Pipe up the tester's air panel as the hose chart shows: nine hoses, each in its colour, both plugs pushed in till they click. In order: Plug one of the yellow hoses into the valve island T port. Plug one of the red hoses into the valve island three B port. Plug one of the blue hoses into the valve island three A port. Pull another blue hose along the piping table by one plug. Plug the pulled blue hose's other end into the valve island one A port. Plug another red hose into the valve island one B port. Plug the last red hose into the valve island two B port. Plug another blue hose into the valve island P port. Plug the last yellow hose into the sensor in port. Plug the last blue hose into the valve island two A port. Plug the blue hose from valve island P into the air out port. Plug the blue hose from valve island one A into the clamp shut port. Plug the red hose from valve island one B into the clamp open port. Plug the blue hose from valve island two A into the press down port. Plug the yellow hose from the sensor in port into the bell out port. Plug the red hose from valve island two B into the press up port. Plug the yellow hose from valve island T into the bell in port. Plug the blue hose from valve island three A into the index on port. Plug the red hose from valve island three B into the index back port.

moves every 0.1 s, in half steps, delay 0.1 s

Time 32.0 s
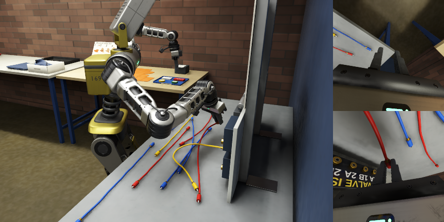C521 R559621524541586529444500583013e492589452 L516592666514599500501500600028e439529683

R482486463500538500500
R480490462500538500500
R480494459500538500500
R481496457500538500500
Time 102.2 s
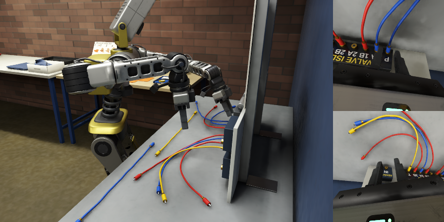C521 R514592451514599500501500600028e438544432 L573616538541588476550500587028e523570618

L411460518500536500500
L416462512499534502500
L432470508499528502500
L454482505500520500500
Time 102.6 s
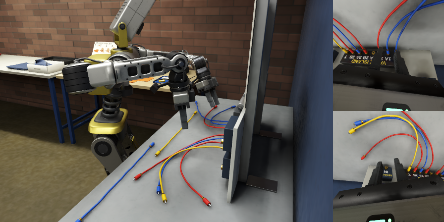C521 R514591451514599500501500600028e438544432 L553606542534587464572500569028e521567633

L475492502
L492498501
hold
hold
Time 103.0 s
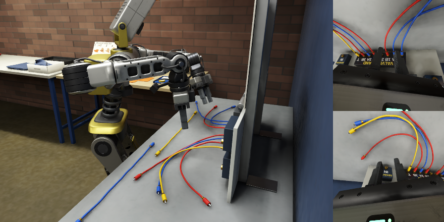C521 R514591451514599500501500600028e438544432 L549604543532587463576500565028e521567634

hold
B500500499
B500500494
B500500485
B500500473
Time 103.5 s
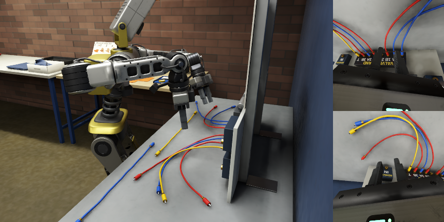C521 R513591451514599500502500600028e437544432 L549604542531587462577500564028e522567634

R498500499 L500500497500502500500 B500500462
B500500452
R498500499 B500500443
R498500499 B500500435
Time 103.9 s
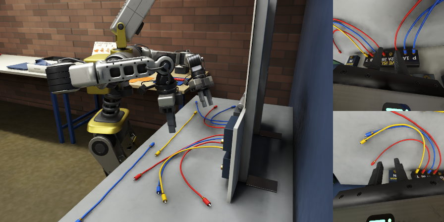C521 R499591442513599498514500599028e417543433 L545604528526587458585500553028e532567620

L498500499 B500500429
B500500425
B500500422
B500500420
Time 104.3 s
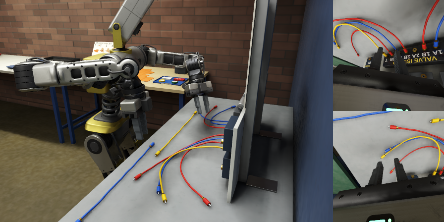C521 R476591432513599496532500595028e397543438 L538604508518587454593500537028e540567604

B500500420
B500500423
B500500426
B500500431
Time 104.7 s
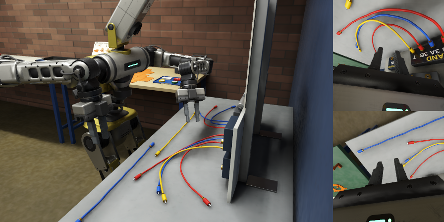C521 R441591426512599493556500583028e364543455 L521604484505587451599500511028e548567572

B500500438
B500500446
B500500455
L502500501 B500500464
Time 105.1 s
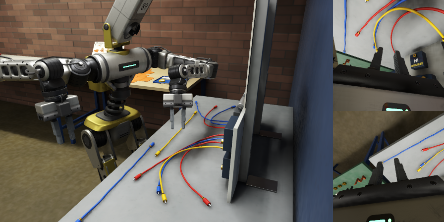C521 R418591428510599491570500572028e347543468 L506604470497587451600500493028e549567553

B500500475
R503500500 B500500487
L502500501
hold
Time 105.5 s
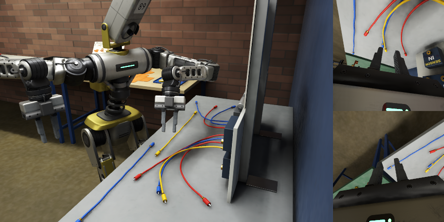C521 R409591429510599490574500567028e343543472 L500604466493587451599500487028e549567548

hold
hold
L490512523500508500500
L481524547500516500500
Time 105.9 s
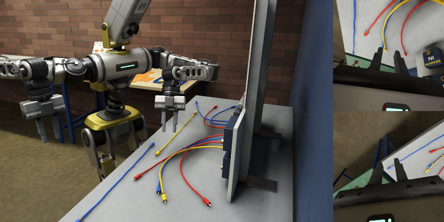C521 R410591429509599490574500567028e343543472 L500604466493587451599500487028e549567548

L471534567500524500500
L464542578500528500500
L464554578499528502500
L468562565499524502500
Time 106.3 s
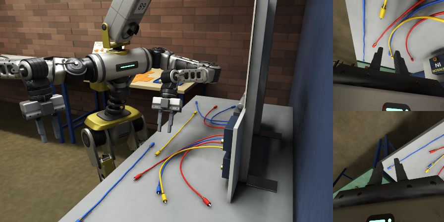C521 R410591429509599490574500567028e343543472 L495611479486587453596500472028e552572556

L476570537500516500500
L482576511500510500500
L490566496e490528499
L494548495
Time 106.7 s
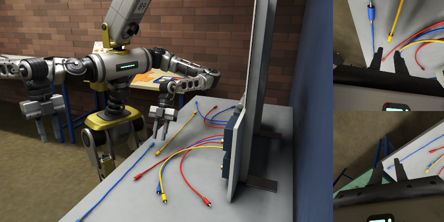C521 R410591429509599490574500567028e343544472 L489628488479587455591500459028e552582563

L497524495
hold
hold
hold
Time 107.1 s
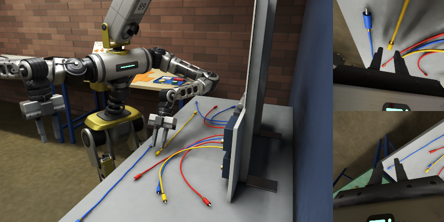C521 R410591429509599490574500567028e343544472 L488632487479587454591500459028e552583562

L501510496
L501522490
L501528490501500498500
L501526493
L501520498
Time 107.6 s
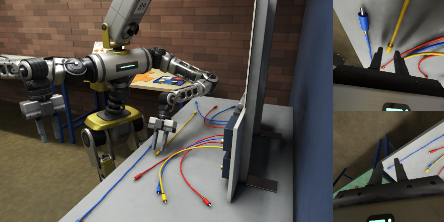C521 R410591429509599490574500567028e343544472 L488636485480587455591500459028e550585561

L500514500
hold
hold
L500502500
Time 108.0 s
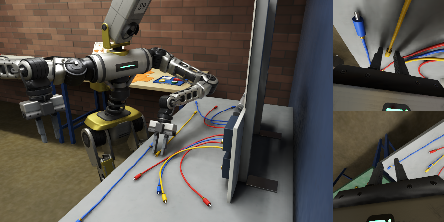C521 R410591429509599490574500567028e343544472 L489639485480587455591500459028e550586562

L500502500500500500471
hold
hold
hold
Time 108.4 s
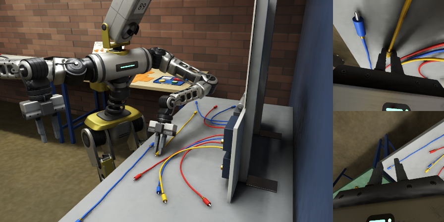C521 R410591429509599490574500567028e343544472 L488639485480587455591500459012e550586562

L501488498500498500500
L504464495500494500500
L509448489500484500500
L514448483500474500500
L518456479500466500500
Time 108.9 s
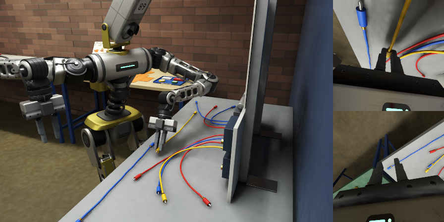C521 R410591429509599490574500567028e343544472 L490631484484587453594500467012e550583560

L522462477498464499500
L524468476498464499500
L525472474500464500500
L525474474500462500500e491486474
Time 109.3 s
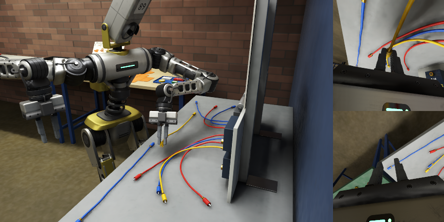C521 R410591429509599490574500567028e343544472 L495624479497587450600500492012e549582555

L528478474500462500500
L529482472500464500500
L529486472500464500500
L529490472498464499500
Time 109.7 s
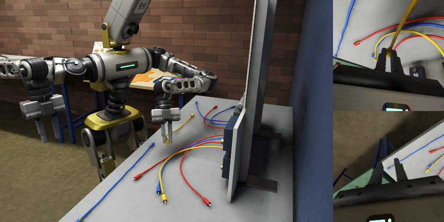C521 R410591429509599490574500567028e343543472 L501619473510587451598500520012e546580549

L531492471498464499500
L532492469500464500500
L530494468500464500500
L530498468498464499500
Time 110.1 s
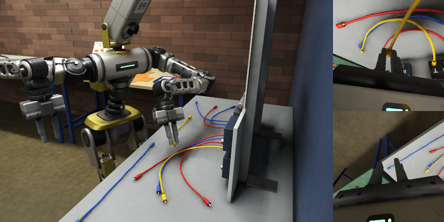C521 R410591429509599490574500567028e343543472 L507617466523587456589500545012e542579543

L532498469498464499500
L533498471500464500500
L532498469500464500500e477488469
L532500469500464500500
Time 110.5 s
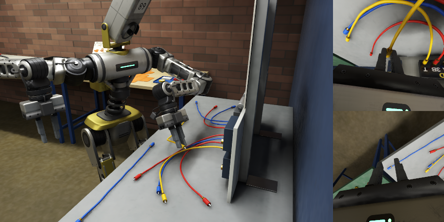C521 R410591429509599490574500567028e343543472 L513617461533587462576500565012e538579539

L533500468500464500500
L536502468500464500500
L539508467498466499500
L542520467498472499500
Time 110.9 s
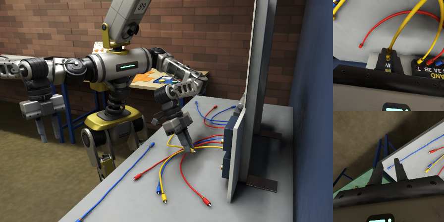C521 R410591429509599490574500567028e343544472 L522618453542587474553499585012e530577530

L546532468498480499500
L545538475500490500500
L536536483
L523526491
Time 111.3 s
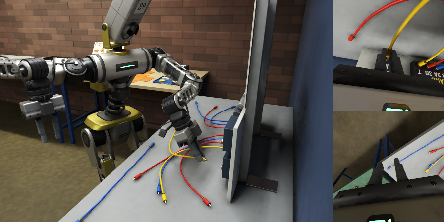C521 R410591429509599490574500567028e343544472 L530623447546587480542499591012e526577528

L510512495
hold
hold
hold
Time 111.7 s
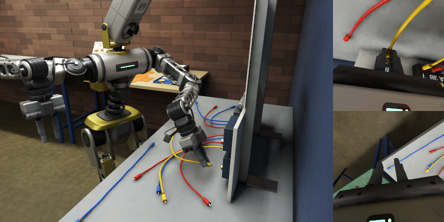C521 R410591429509599490574500567028e343544472 L533627446546587479542500591012e525578527

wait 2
L503500500
L513500498
L522500496500500503500
L525500495502498504500
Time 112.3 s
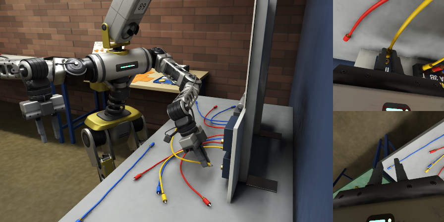C521 R410591429509599490574500567028e343544472 L534627446546587479542499591012e525578528

L522500496
L517500493
L515500492
L515500492
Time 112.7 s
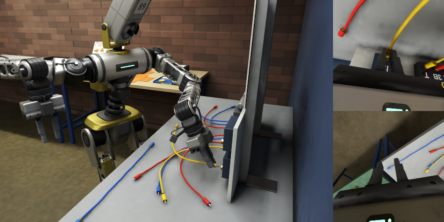C521 R410591429509599490574500567028e343544472 L539627444544588480541499591012e524577527

L517500493
L517500493498500499500
L522500490498500496500
L526500488497502495500
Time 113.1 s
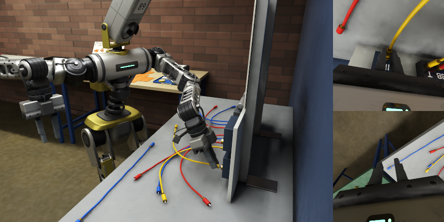C521 R409591429509599490574500567028e343544472 L541627444544588481541499591012e523576526

L529498488495502493500
L529498488
L521498491
L512498495497500497500
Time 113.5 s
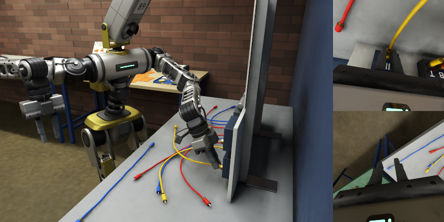C521 R409591430510599490574500567028e343544472 L542627443544587481542499591012e523576525

L503500500498500499500
L499500502500500500500
L496500502
hold
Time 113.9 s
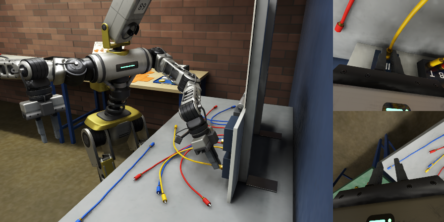C521 R410591429509599490574500567028e343544472 L542627443544587480542499591012e523576526

hold
L496500502499500502516
hold
hold
hold
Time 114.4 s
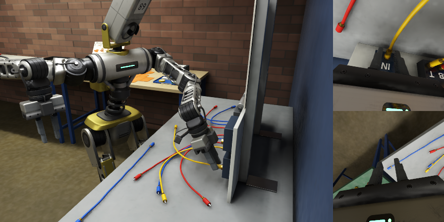C521 R410591429509599490574500567028e343544472 L542627443544587480542500591028e524576526

L499496502e504490498
L486476507
L470452514
L447442525503502503500
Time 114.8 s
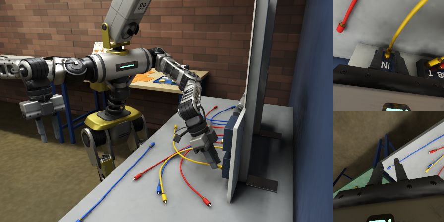C521 R410591429509599490574500567028e343543472 L541625444544588480542500591028e525575527

L432444539505506504500
L447452565505508507500
L475462590506510508500
L507474602506510508500e573504571
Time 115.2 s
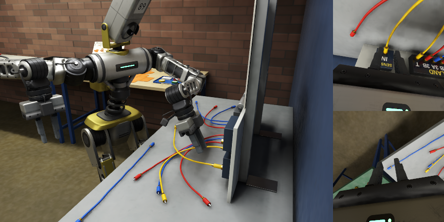C521 R410592429509599490574500567028e343543472 L528612455540589480546499589028e535574534

L527480603506508508500
L537482604508508507500e569492586
L537484604508508507500e565478590
L539484605506508508500e559464596
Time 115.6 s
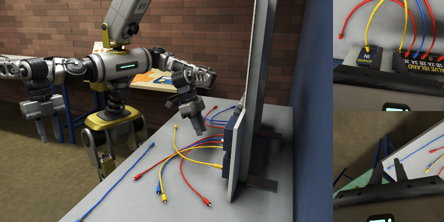C521 R410592429509599490574500567028e343544472 L534607477534592481552498585028e550572552

L537484606506508508500e552470605
L537484606506508508500e539480605
L537484604506508508500
L537484604506508508500
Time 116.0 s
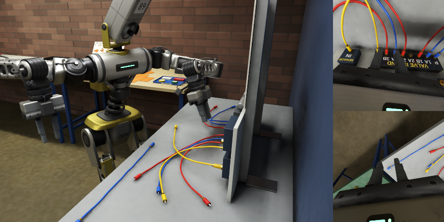C521 R410591429509599490574500567028e343544472 L542604499528594482557498582028e559568575

L537484604508510507500
L539484605506510505500
L539484605505508507500
L537482604506508508500
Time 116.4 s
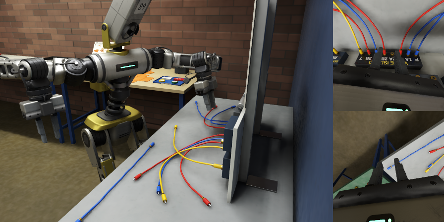C521 R410591429509599490574500567028e343544472 L549601518524596484563498578028e560566593

L537482604506508508500
L537482604505508507500
L537484604505508507500
L537484604505508507500
